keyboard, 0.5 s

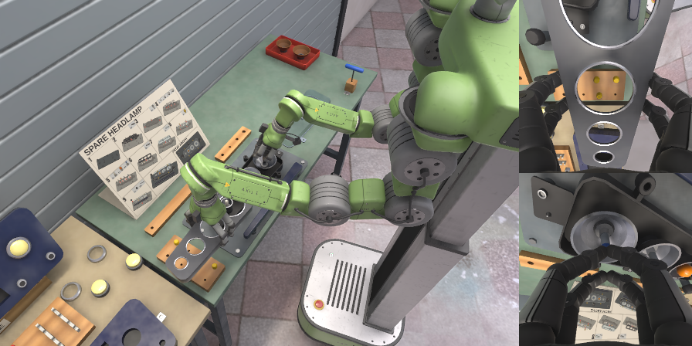R 9 1001 859, -39 92 3, -13 -2 -99, 0, tips 18 -4 146, 18 8 147, -18 8 147, -18 -5 147. L -132 934 526, 0 100 0, 83 0 -56, 91, tips 19 54 147, 18 -54 147, -18 -51 147, -18 52 146. Base. Camera 1094, 0 79 61, 100 0 0

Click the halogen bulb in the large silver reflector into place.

R> d2 f18 thumb 0 1 -1 index 0 -2 -1 middle 0 -2 -1 ring 0 3 -1 L> d2 r1 x15
